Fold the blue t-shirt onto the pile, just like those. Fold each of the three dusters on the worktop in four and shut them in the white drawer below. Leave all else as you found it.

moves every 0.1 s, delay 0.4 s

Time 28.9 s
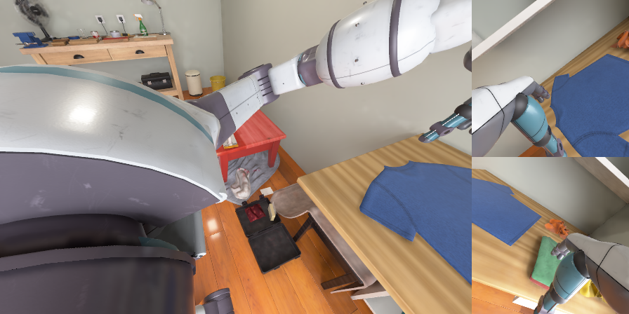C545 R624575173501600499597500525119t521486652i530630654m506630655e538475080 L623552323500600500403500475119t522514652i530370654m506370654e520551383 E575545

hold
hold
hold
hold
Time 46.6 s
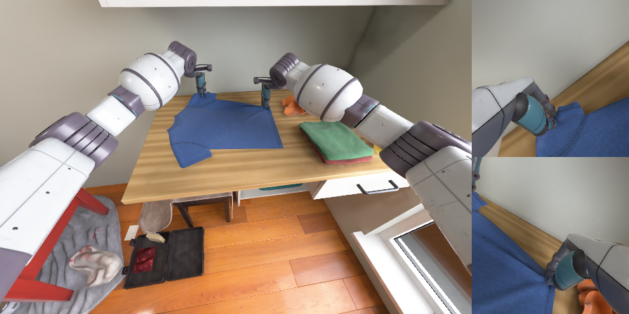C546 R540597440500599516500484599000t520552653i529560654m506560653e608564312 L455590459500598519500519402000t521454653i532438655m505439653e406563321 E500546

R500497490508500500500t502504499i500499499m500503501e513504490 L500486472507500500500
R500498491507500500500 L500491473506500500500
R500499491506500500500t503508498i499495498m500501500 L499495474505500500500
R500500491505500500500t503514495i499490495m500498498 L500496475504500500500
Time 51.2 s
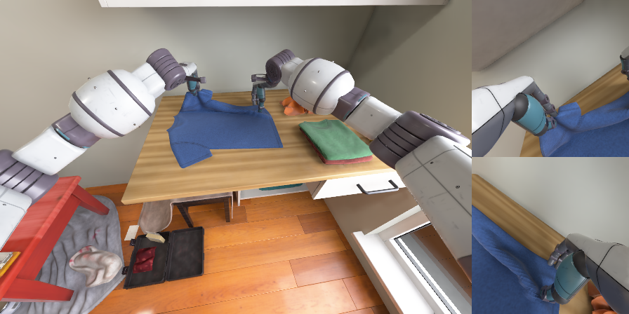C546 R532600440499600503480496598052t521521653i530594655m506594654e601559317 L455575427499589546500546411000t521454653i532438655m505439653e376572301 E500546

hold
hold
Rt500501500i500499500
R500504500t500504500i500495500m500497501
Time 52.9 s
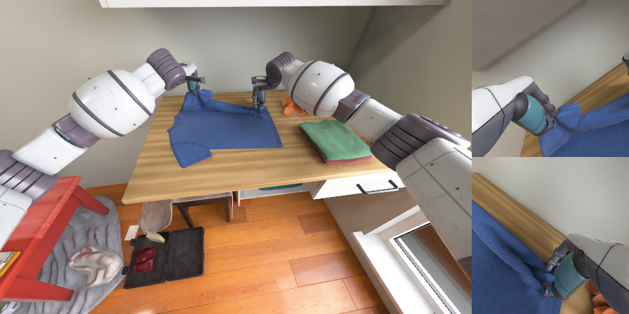C546 R532601438499600503480497598025t521531654i530575655m506578655e601561317 L455574427499588547500547412000t521454653i532438655m505439653e376572302 E500546

R501505499t501505500i500495500m500495500
R501505499t501507500i500494500m500494500
Rt500507500i500495499m500494500
R501505499t500507500m500494500
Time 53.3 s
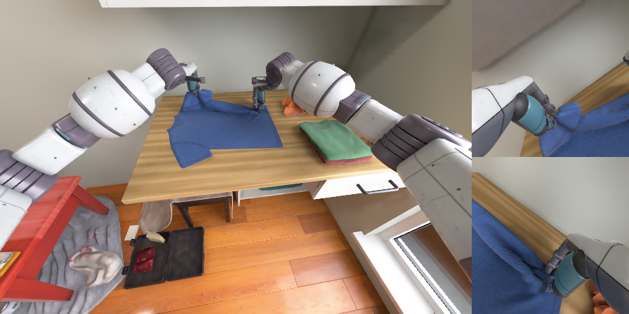C546 R532601438499600503480497598010t521538654i530567655m506570655e602561317 L455575427499588547500547412000t521454653i532438655m505439653e376572302 E500546

Rt501510497i500493497m500497498
Rt502522493i499487495m501494497
Rt503532488i498481492m501491495
Rt504534487i498480491m501491496
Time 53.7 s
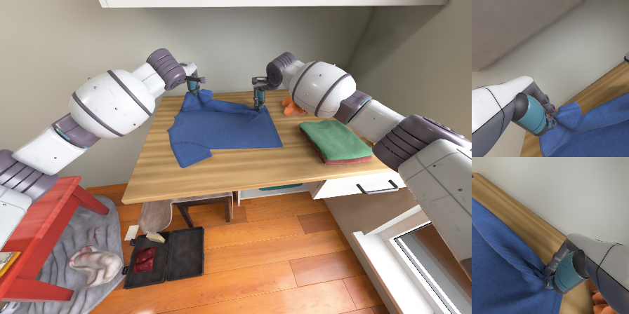C546 R532601437499600503480497598001t521542654i530562655m506564655e603561316 L455574427499588547500547412000t521454653i532438655m505439653e376572302 E500546

R500505500
hold
hold
R501500501m500493496
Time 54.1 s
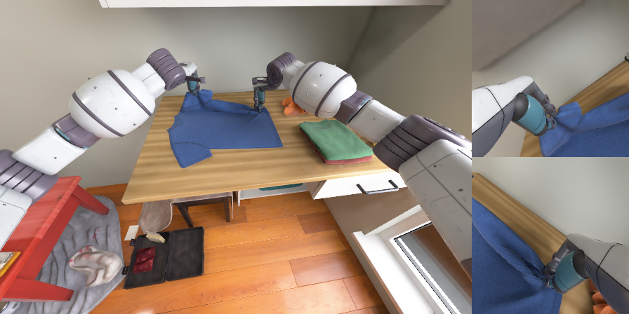C546 R532601437499600503480497598000t521544654i532561654m506559653e603561316 L455574427499588547500547412000t521454653i532438655m505439653e376572302 E500546

R503496500502502500500
R505492498504504501500
R506488496505505501500
R507485495505505501500
R507486495506506501500
R506489495508506501500
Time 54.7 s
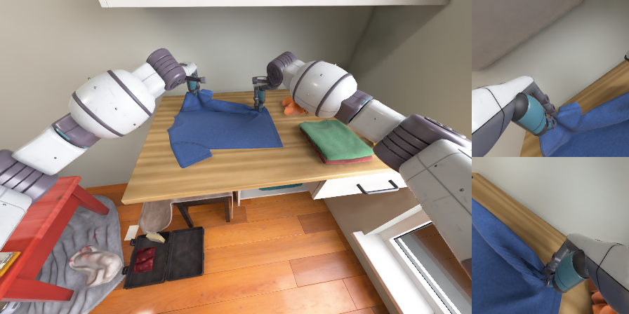C546 R533600437499600504481496598000t521544654i532561654m506559653e604561315 L455575426499589546500546411000t521454653i532438655m505439653e376572301 E500546

R505491494508505500500
R504493493508505500500
R504494494508505500500
R504496494507504501500e511503493
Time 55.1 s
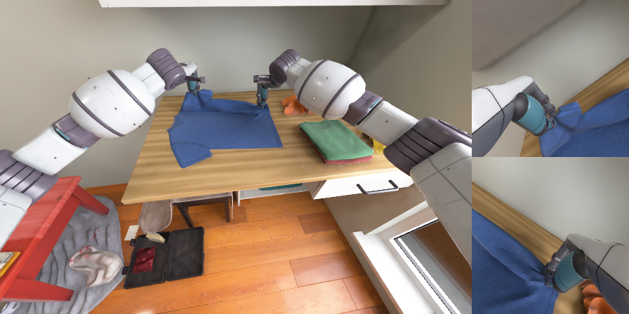C546 R535595435498599512489488599000t521544654i532561654m505559653e609561313 L455574427500589547500547411000t521454653i532438655m505439653e376572301 E500546

R502497494506504501500e509502494
R502499495505503500500
R500500497503502500500
R500501499
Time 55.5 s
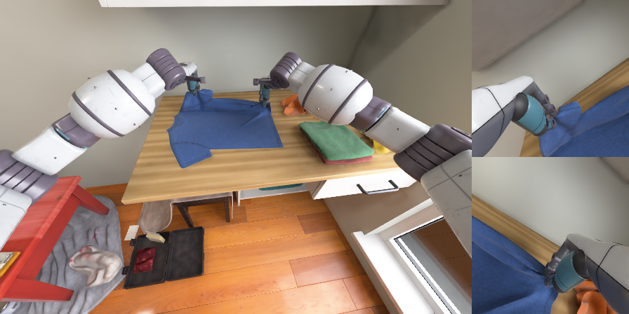C546 R537591433500597524496476597000t521544654i532561654m505559653e614563309 L455575427500589547500547411000t521454653i532438655m505439653e376572301 E500546

hold
hold
hold
hold
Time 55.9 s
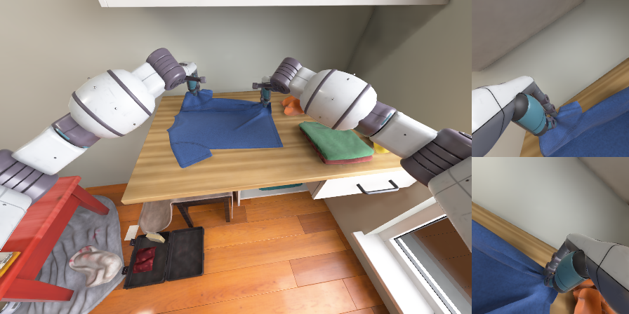C546 R538590432500595531501469595000t521544654i532561654m505559653e617564307 L455574426500589547500547411000t521454653i532438655m505439653e376572301 E500546

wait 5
R500500498502500500500 L500501495501500500500
R501500495503500500500 L500503490
R501501493504500500500 L499504487502500500500
R502500492505500500500 L499504486503500500500
R501501491506500500500 L500507485
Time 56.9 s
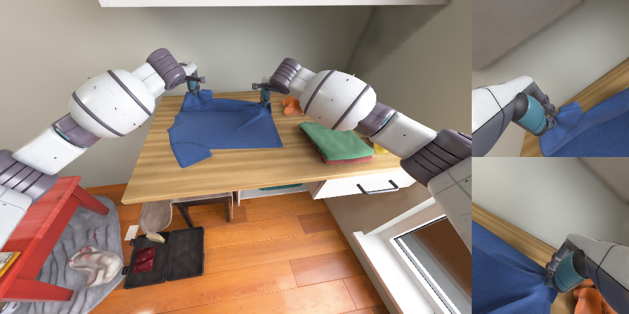C546 R538590431500595531501469595000t521544654i532561654m505559653e617564307 L455575426499589546500546411000t521454653i532438655m505439653e376572301 E500546

R502501491506500500500 L501509484502500499500
R502502491507500500500 L500509483503500499500
R502501491507500500500 L499510482503500500500e489506486
R500502490506500500500 L500511482502500500500e490505487
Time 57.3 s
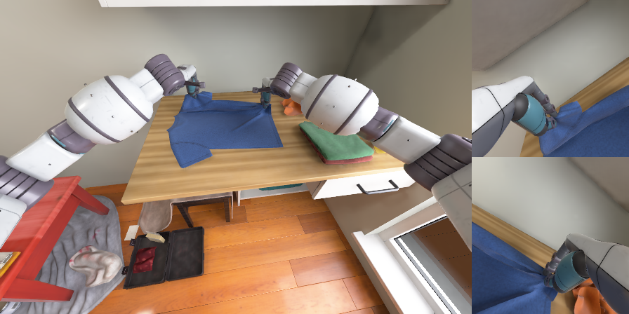C546 R538591429500593536501464593000t521544654i532561654m505559653e620567304 L455576422500587549500549413000t521454653i532438655m505439653e373574298 E500546

R501501491506500500500 L500513483502500500500e491507487
R501505491505500500500 L500515483502500500500e492509487
R501506491505500500500 L500516484502500500500
R500506491505500500500 L500516485
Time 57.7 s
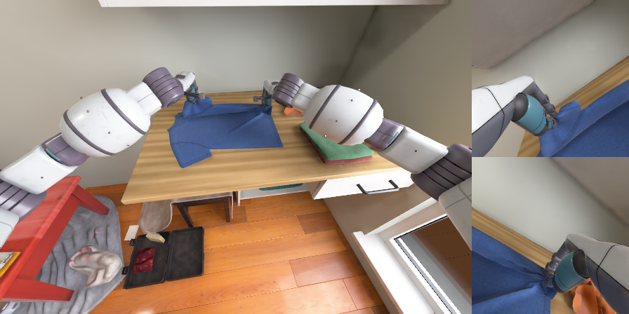C546 R539591426500589545500455589000t521544654i532561654m505559653e623570300 L455580415500585552500552415000t521454653i532438655m505439653e369578293 E500546

R500507492504500500500 L500518485501500500500
R500507493504500500500 L500517486502500500500
R500507494503500500500e505504494 L500517488
R500507494503500500500 L500515490501500500500
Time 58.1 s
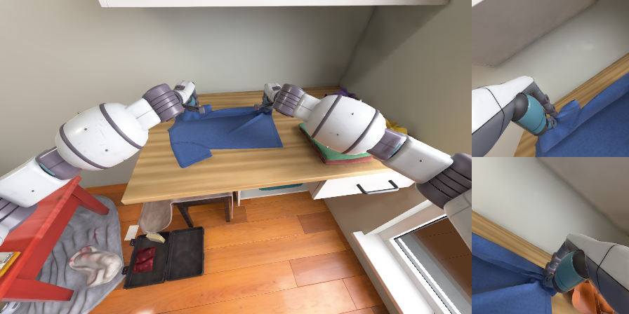C546 R539592422500585552500448585000t521544654i532561654m505559653e626574296 L455585408501583555500555417000t521454653i532438655m505439653e365581287 E500546

R500505495503500500500 L500513492
L500509495
L500503498
hold
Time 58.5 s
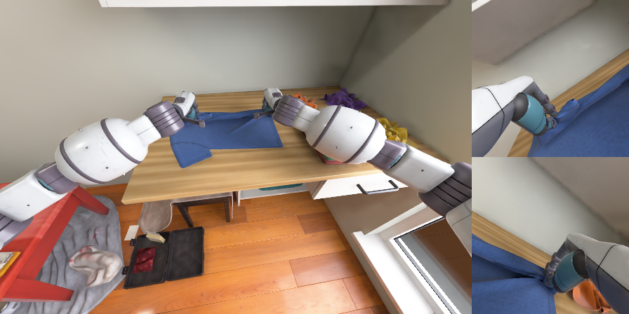C546 R539595419500582557500443582000t521544654i532561654m505559653e628577293 L455592402501582557500557418000t521454653i532438655m505439653e363586282 E500546

hold
hold
Ri497481491 L500500500501500500500t504470488i496520491
Rt503522491i497490495m501501498 Lt503480492i497511495m501500499
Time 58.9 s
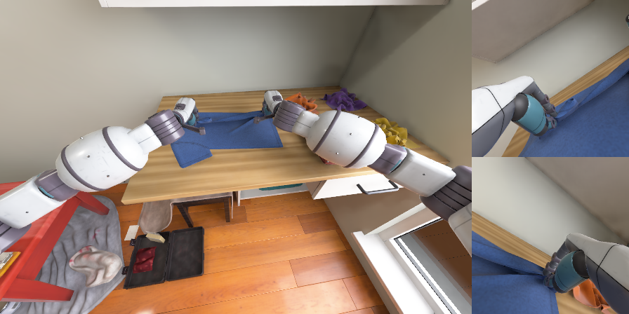C546 R539596418500581559500441581000t521544654i532561654m505559653e629578292 L455596400501582557500557418000t521454653i532438655m505439653e362587280 E500546

Rt502503497i499508500m500513500 Lt501499498i498491501m501487501
Rt502489500i500517501m500523502 Lt501512500i499482500m501484501
Rt502485501i500519500m500520502 Lt501516501i499482501m501485501
Rt501486501i500516499 Li499485499m500488501
Rt500495500i500506499 Lt500505500i500494499
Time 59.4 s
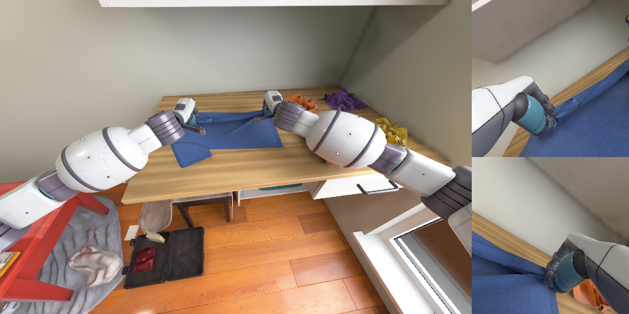C546 R539596418500581559500441581000t519546653i529564655m506561653e629578292 L455596400501582558500558418000t521453653i531436655m505437653e362588280 E500546

Li500499499m500497500
hold
hold
hold
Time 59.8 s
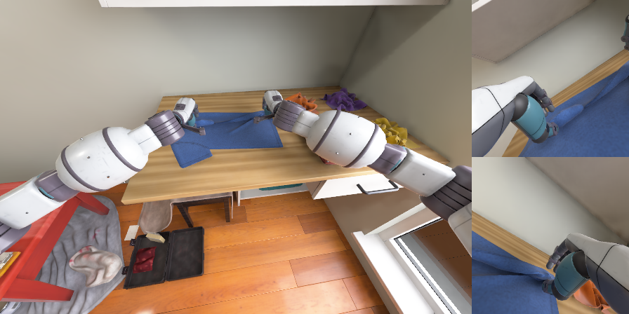C546 R539596418500581559500441581031t522532653i530584654m506583654e629578292 L455596400501582558500558418030t521467653i530417655m506418654e362588280 E500546

hold
R500500497499500500500t500498500i500501500m500502500 L500500497499500501500t500501500i500499500m500498500e497495500
R500500494t500495500i500505500m500505500 L500499493t500505500i500495500m500495500
R500499491499500500500t500492500i500508500m500508500 L500498489499500500500t500508500i500492500m500492500
R500498489498500500500t500492500i500508500m500507500 L500498487499500500500t500509500i500492500m500492500
R500497488m500505500 L500497486499500500500
R500497487498500500500 L500497485498500500500
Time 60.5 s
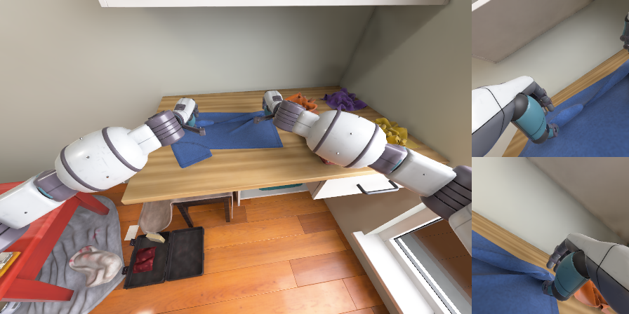C546 R539596417500581558500442581033t521532653i530584654m506585654e629578292 L455596399500582557500557418032t522468653i530416654m506416654e362587280 E500546

R500497484498499500500 L500496483498500500500t500501500
R501494483497500500500e508492496 L500495482497500501500e493493497
R500493481495500500500 L500493480495500501500e493490499
R500490481492500499500 L500490480493500500500e494488501
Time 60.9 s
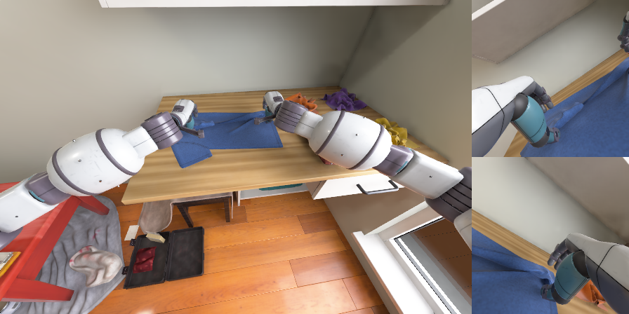C546 R539595413500582557500443582049t521523653i530593654m506593654e630578291 L455595393500583556500556417050t521477653i530407654m506407654e360586278 E500546

R500488479490500499500 L500487479491500500500e495486503
R500484477490500500500 L501485478490500500500
R500484476490500500500 L501484476489500500500
R501485477490500500500 L501485476489500500500
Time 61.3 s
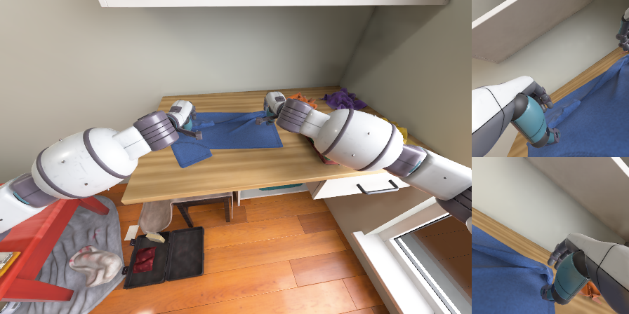C546 R539593405500585552500448585050t521523653i530593654m506594655e633575289 L455593385500585552499552415051t521478653i530407654m506407654e358584277 E500546

R501487478489500500500 L500487477489500500500
R501489479488500500500e503484503 L501490478489500500500
R500491480488500499500 L501491480489500500500
R501493482489500499500 L501492480489500500500e502488508
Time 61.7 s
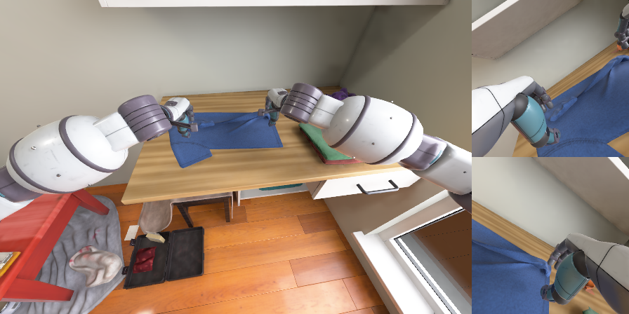C546 R538587395500592540500460592050t521523653i530593654m506594655e636570289 L455587375500592540499540408051t521478653i530407654m506407654e356579278 E500546

R501494484490500500500 L501494481489500500500e501489507
R501494485490500500500 L501494483490500500500e502491507
R501495486491500500500 L502496485491500500500e502494506
R500497488493500500500 L501496487492500500500
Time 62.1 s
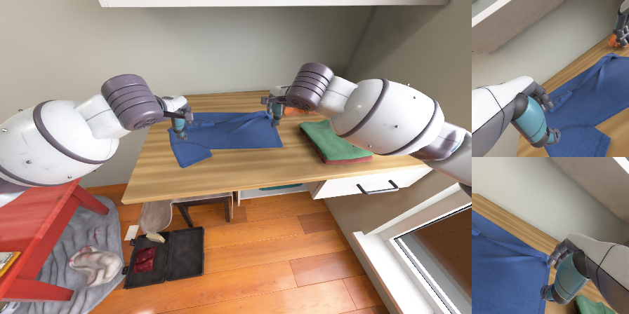C546 R539584386500597526500474597050t521523653i530593654m506594655e637564290 L455583366500597526499526403051t521478653i530407654m506407654e355574280 E500546

R500498493495500500500 L501498492
R500499497
hold
hold
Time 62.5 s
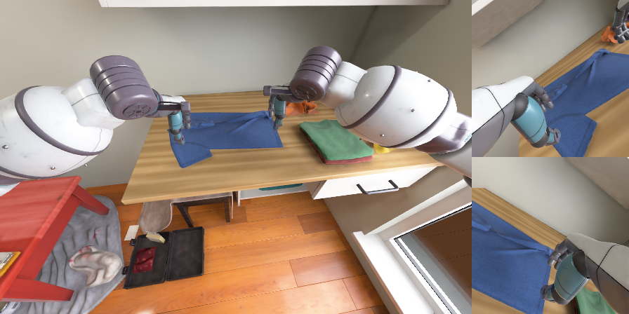C546 R539582379500599513500487599050t521523653i530593654m506594655e637561291 L456582358500599513500513401051t521478653i530407654m506407654e356571282 E500546

R500504500500497499500t500503500i500499500m500498500 L500504499t500498500i500501500m500502500
R500507500500493499500t500502500i500500501m500499500 L500507497499500500500m500501500
R500510499499491500500t500508500i500496500m500498500 L500510496t501489499i500507499m500503499
R500511498499489500500t500501500i500499500 L500511496498500500500t500498500i500502500m500502500
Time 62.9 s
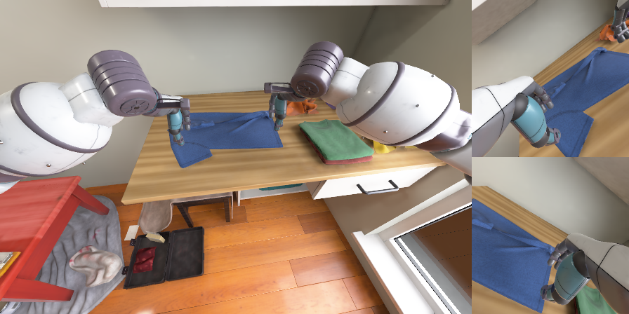C546 R539581377500599510500490599050t521523653i530593654m506594655e637560291 L456581356500599510500510401051t521478653i530407654m506407654e356570283 E500546

R500513498499488500500t500502500i500497500 L500513495t500494499i500504499m500503499
R500514498498487500500t500498500i500499500m500499500 L500514495498500500500t499503501i500498501m500500501
R500514499498487500500 L500514495
R500514498499487500500 L500514495498500500500
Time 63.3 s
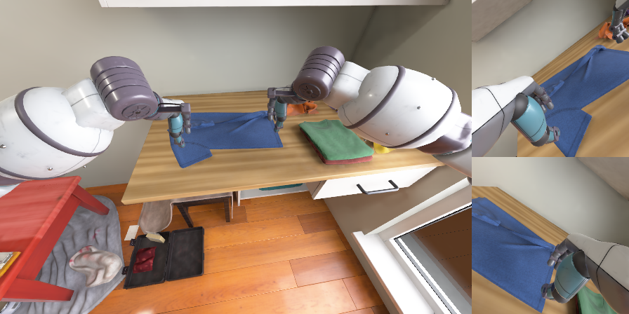C546 R539584377500600509490491599043t521528653i530591655m506592654e638561290 L456584355500600509500509400041t522471653i530411654m506409654e356571282 E500546

R500514498499487500500t500499500e507500492 L500514495
R501514498498487500500 L500514495499500500500
R500512499498487500500 L500514495498500500500
R500512498499488500500 L500513496
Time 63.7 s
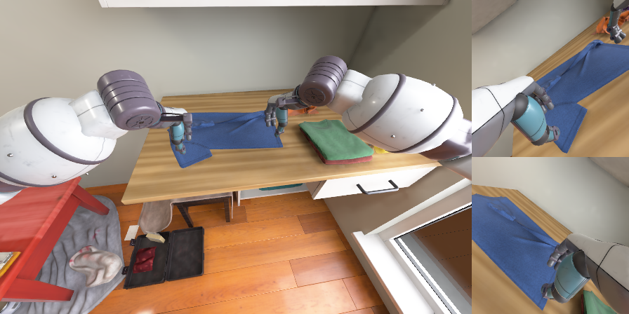C546 R539590376499600507472493596043t521527653i530590655m506591654e641562286 L456590353500600507500507400044t521473653i530410655m506409655e355573280 E500546

R500511499499490500500 L500511497
R500509499499492500500 L500509497499500500500
R500505499 L500505498
hold
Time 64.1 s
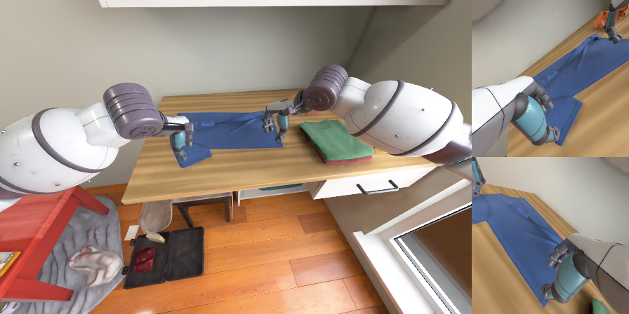C546 R539596375499600504454496589044t521526653i530590655m506591654e643563284 L456596351500600504500504400044t521474654i530409655m506409655e355576278 E500546

hold
R500500500
hold
hold
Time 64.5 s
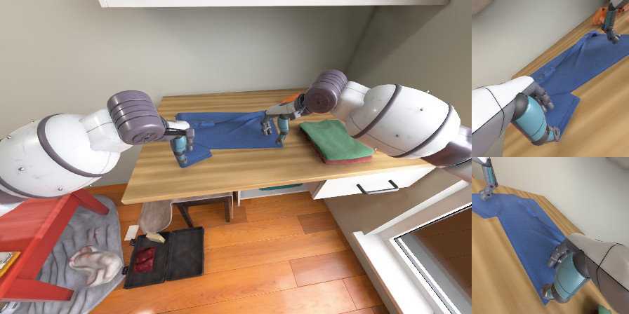C546 R539599375499600503446497584044t521526653i530590655m506591654e644564283 L456599350500600503500503400044t521474654i530409655m506409655e354577277 E500546

R501502500 L500502502
R502506499499499501500 L500506504
R503509499 L500508504
R502507500 L500506503
R500504501 L500504501
R499504500 L500504500
R500504500 L500504500
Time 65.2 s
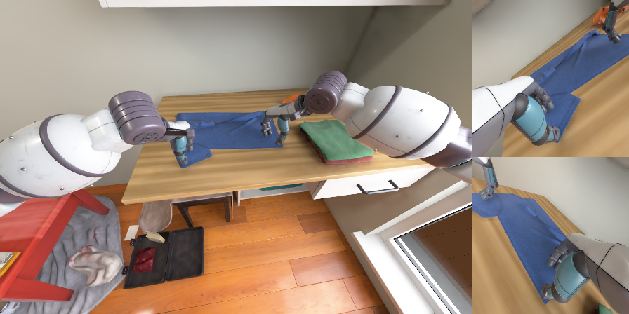C546 R539600375498600503446497584044t521526653i530590655m506591654e644564282 L456600351500600503500503400044t521474654i530409655m506409655e355577277 E500546

L500504500
L500505500t500501500
hold
Rt501500501
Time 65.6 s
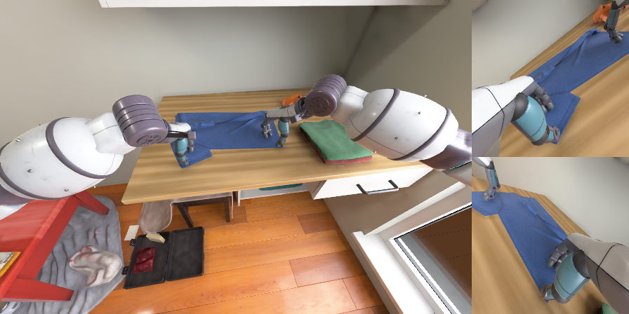C546 R540602375498600502446497584044t521525653i530590655m506591654e644565282 L456602351500600503499503400044t521474654i530409655m506409655e355578276 E500546

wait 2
R500505501t501499500 Lt501502500
hold
Rt500503500i500497500m500497500 L499504501t500498500i500504500m500504500
R499504501t500505500i500495500m500495500 L500504502t500496501i500506500m500506500
Ri500495500m500495500 Lt500496500i500506499
R499505502t500505500i500495500m500495500 L500505502t500495500i500507500m500506500
R499505502t500505500i500495500m500495500 L499505503t500494500i500506500m500506500
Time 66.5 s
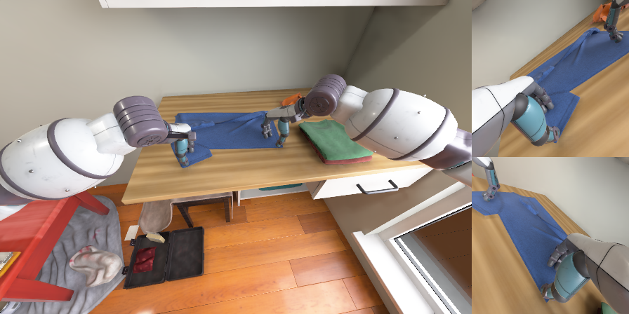C546 R540602375498600502446497584044t521526653i530590655m506591654e644565282 L456602352500600503500503400044t521473653i530409655m506409655e355579277 E500546

R499505502t500505500i500495500m500495500 Lt501500500i500505500m500506500
R499505503t500506500i500495500m500495500 L499504503i500507500m500506500
Rt500506500i500495500m500495500 Li500506500m500506500
R499504502t500506500i500494500m500495500 L500505503i500506500m500506500
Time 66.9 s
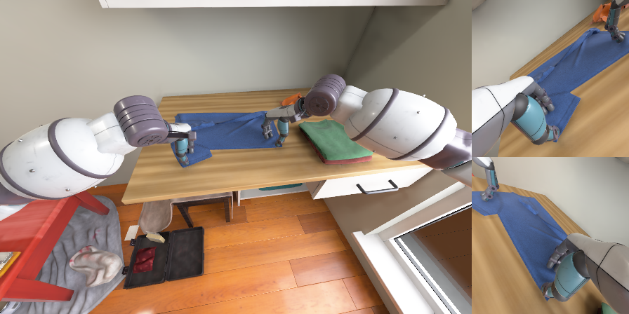C546 R539602375498600502446497584035t521529653i530584655m506585654e644565282 L456602352500600503499503400035t521472653i530416655m506416655e355579277 E500546

R499504502t500506500i500494500m500495500 Li500507499m500506499
R498505502t500507500i500494500m500495500 L499504502t500499500i500507500m500506500
R498505502t500507500i500494500m500495500 L499504502i500506500m500506500
R499505502t501507500i500494500m500494500 L499505503i500506500m500505500
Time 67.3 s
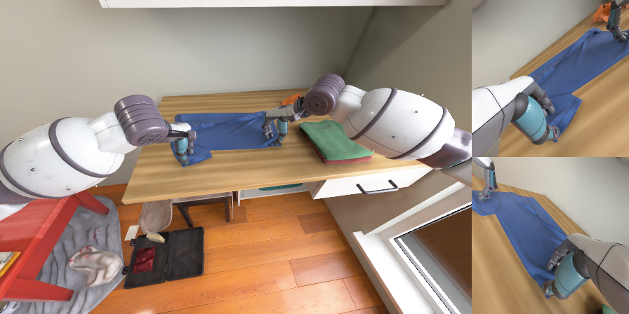C546 R539601376498600502446497584025t521533654i529578655m506579655e643565283 L456602353500600503499503400028t521472653i530423655m506423655e355579277 E500546

R499504502t501508499i500493499m500494499 Li500507499m500506499
Rt500509499i500493500m500494500 L499504502i500507499m500506500
R499504502t500508499i500494499m500495500 L499504503m500505500
R499504502t500507499i500495499m500495500 Lt501486498i499506498m500502499
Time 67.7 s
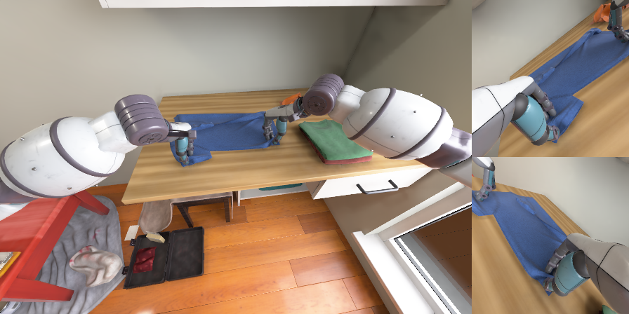C546 R539602376498600502446497584012t521539654i529571655m506572655e643565283 L456602353500600503499503400022t521473653i530431655m506431655e355579277 E500546

R499505502t500505499i500497499m500497499 Lt502474495i499513495m500505497
Rt501514496i500492497m500496498 L500505501t503466490i499518491m500508495
Rt502525491i499485494m501493496 Lt503474491i499516492m500508496
Rt504534486i499479491m501490495 Lt503474491i499517492m501506497
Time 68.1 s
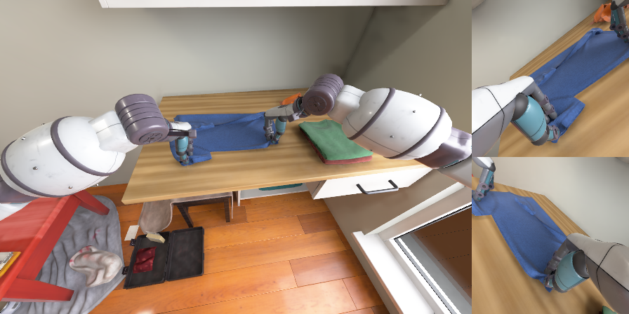C546 R538601376498600502446497584000t521545654i530564655m506566655e643565283 L456602354500600503499503400015t521473653i530438655m506438655e355579277 E500546

hold
R500504501 Lt503474491m501505498
Ri501478490
Rt505534486
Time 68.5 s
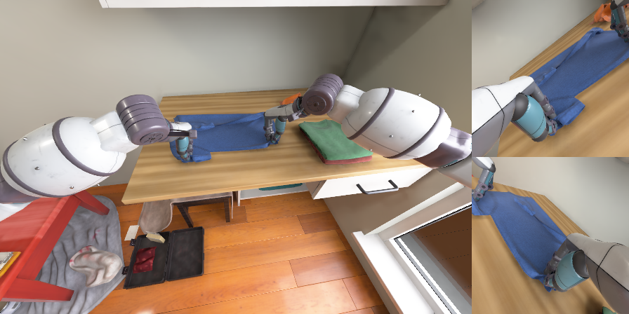C546 R538602377498600502446497584000t522545654i530564655m506564655e642566284 L456603354500600503499503400000t521459652i529441653m506444651e355579278 E500546

Lt503473491
hold
R499503501 L499501501
R499501501500501500500i498480491 L499497501
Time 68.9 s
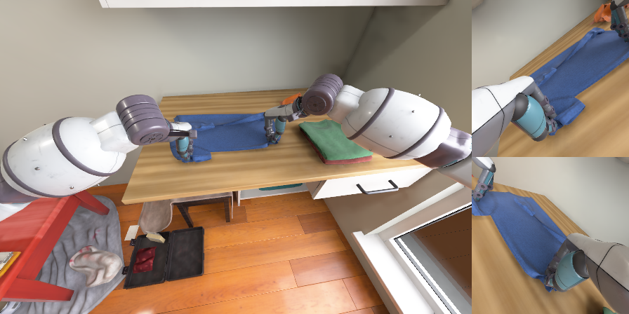C546 R538602377498600502446497584000t521545654i528563655m506562654e642566284 L456602354500600503499503400000t521459652i530441654m507444652e356579277 E500546

R499498501500502499500 L499491502499499499500
R500495501499502499500 L500486503
R500492501499502499500 L500483505499500500500
R500492502499502499500i499479490 L500482507
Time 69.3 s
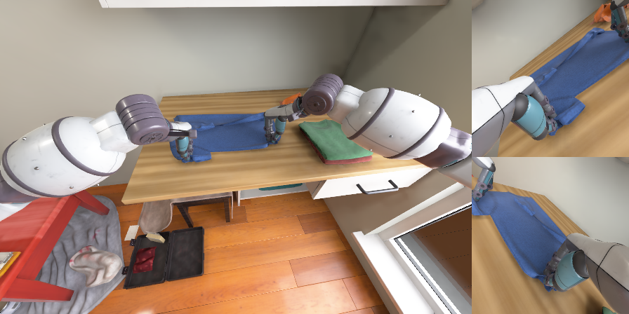C546 R538601377498600502446497584000t522546654i531562655m506562654e642566283 L456602354500600503499503400000t521458652i530441654m507443653e355579277 E500546

R500492503499503499500m501493496 L500481508498500500500
R500492503499505499500 L500480510
R500492503498507499500i497480491 L500479513498500500500
R500493504497509500500 L500479516498500500500
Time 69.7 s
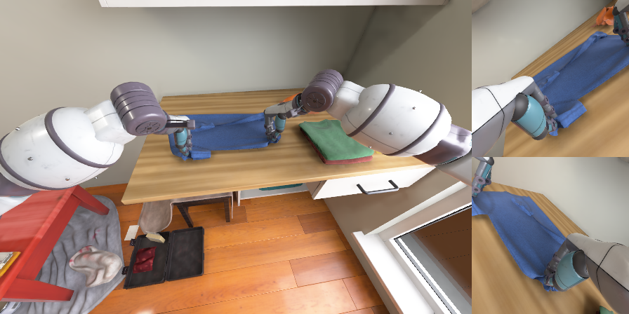C546 R538599377499600501448498585000t521547654i529563655m506561653e642565284 L456596355500600502500502400000t521458652i530441654m507443653e356577279 E500546

R500493505497510500500 L500478521497500500500e510488518
R499494505497510499500t506530487i500480491 L500479524497500500500e510488518
R500495505496511499500 L500482525498500500500e511489517
R500496505496511499500 L500487525498500500500
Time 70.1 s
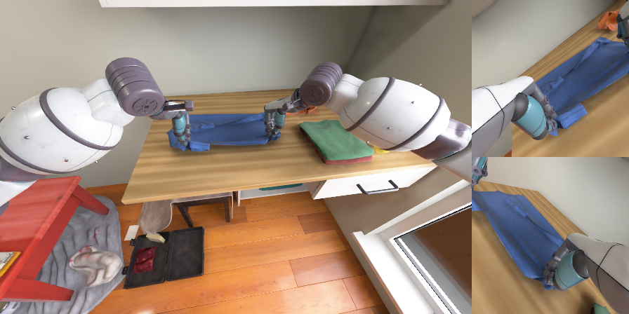C546 R538596378500600499455501589000t520549653i529562655m506561653e640563287 L456588360500600499500499400000t521458652i530441654m507443653e359575284 E500546

R500497506496511499500 L499491525498500500500
R499498506496511498500 L500494524498500500500
R500499507497511498500 L500495523498500500500
R499499506497510498500 L500497521
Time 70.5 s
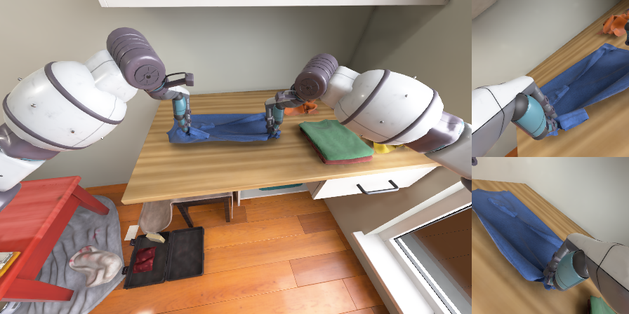C546 R538593380500600494470506595000t520549653i531562655m506561653e637562290 L456580369500600495500495400000t521458652i530441654m507443653e364570291 E500546

R500500506497509499500 L499497520499500500500
R500499505497508499500e493494508 L500498518499500500500
R500500504498506499500 L500499514499500500500
L500501507
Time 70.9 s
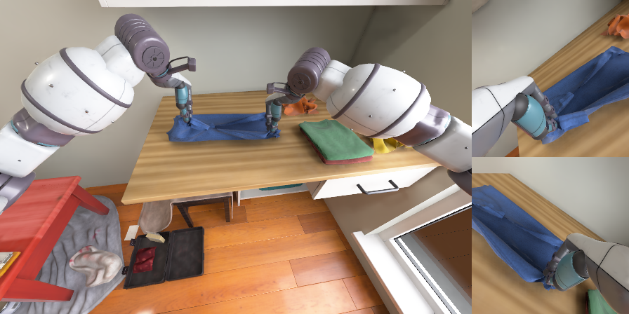C546 R538593382500599489485511598000t520549653i531562655m506561653e633561295 L456577379501600491500491400000t521458652i530441654m507443653e369568297 E500546

hold
hold
hold
hold
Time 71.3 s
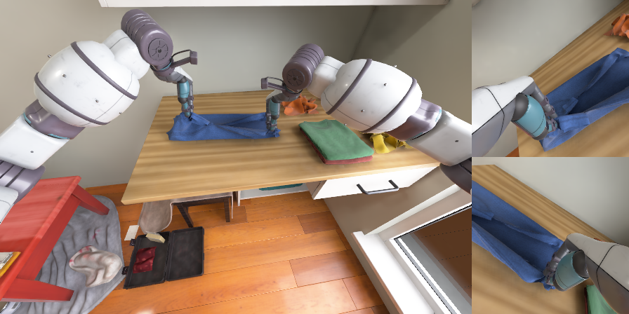C546 R538593384500599485495515599000t520549653i531562655m506561653e630560298 L456577386500599489500489401000t521458652i530441654m507443653e373567301 E500546

hold
hold
hold
R500500502499502499500 L500500505499500500500
R500499504497504499500 L500502510498500500500
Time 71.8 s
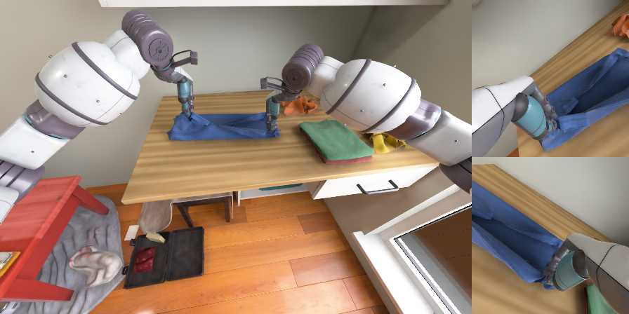C546 R538592384500599485495515599000t520549653i531562655m506561653e630560298 L456577386500599490500490401000t521458652i530441654m507443653e373567301 E500546

R499499506496504499500 L501503514497500500500
R499500506496505499500 L501505516496500500500
R500500506496506498500 L501505517496500500500
R500500507495506498500 L501507517496500500500
R499500508495506498500 L500508518496501500500e510495509
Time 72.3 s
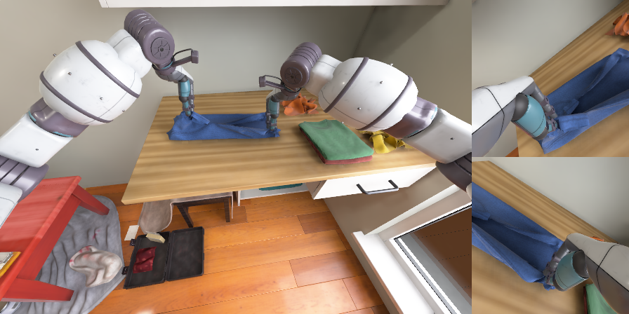C546 R538592385500598482499518598000t520550653i531562655m506561653e629559300 L456577388500599488500488401000t521458652i530441654m507443653e374567302 E500546

R500501508495507498500 L500509519496501500500
R500500507495507498500 L500510519496500500500
R500501507495506498500 L501512517496500500500
R499502507496505498500 L501513517497500500500
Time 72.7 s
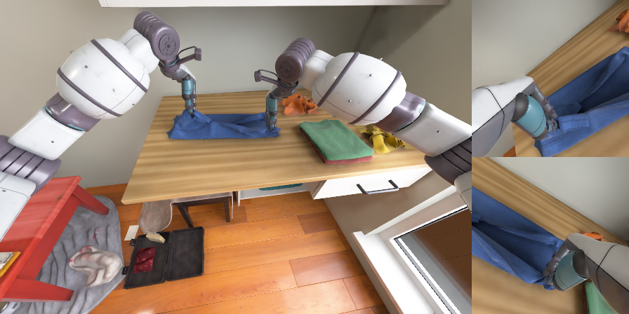C546 R538592387500597476507524597000t520550653i531562655m506561653e624558303 L456579395500598482500482402000t521458652i530441654m507443653e379566306 E500546

R499504507496505498500 L500514517497500500500
R500505507496504498500 L500515516496500500500
R500506506496504498500 L500516514496500500500
R500507505497504498500 L500516513497500500500
